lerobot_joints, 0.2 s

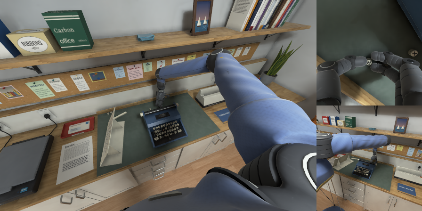R joints 88 34 -119 73 -61 7 -3, 888 -333 27, 0 0 -100, -70 72 0, 8, tips 0 -17 158, 15 13 159, -15 14 160. Torso joints 818. Base. Head -20 45. Camera 135 -35 836, 66 -24 -71, -34 -94 0
{"j1.pos": 88.2, "j2.pos": 33.8, "j3.pos": -118.7, "j4.pos": 72.8, "j5.pos": -61.0, "j6.pos": 6.9, "j7.pos": -2.9, "grip.pos": 5, "thumb_x.pos": 0.0, "thumb_y.pos": -16.7, "thumb_z.pos": 158.0, "index_x.pos": 15.2, "index_y.pos": 12.7, "index_z.pos": 158.9, "middle_x.pos": -15.2, "middle_y.pos": 14.0, "middle_z.pos": 160.1, "t1.pos": 818.1, "forward.pos": 0.0, "left.pos": 0.0, "turn_left.pos": 0.0, "pan.pos": -19.9, "tilt.pos": 45.0}

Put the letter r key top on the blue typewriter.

{"j1.pos": 88.7, "j2.pos": 34.1, "j3.pos": -118.5, "j4.pos": 73.4, "j5.pos": -61.5, "j6.pos": 6.9, "j7.pos": -2.7, "grip.pos": 0, "thumb_x.pos": 0.0, "thumb_y.pos": -14.2, "thumb_z.pos": 157.1, "index_x.pos": 15.2, "index_y.pos": 11.8, "index_z.pos": 158.8, "middle_x.pos": -15.2, "middle_y.pos": 11.5, "middle_z.pos": 159.0, "t1.pos": 818.2, "forward.pos": 0.0, "left.pos": 0.0, "turn_left.pos": 0.0, "pan.pos": -19.9, "tilt.pos": 44.9}
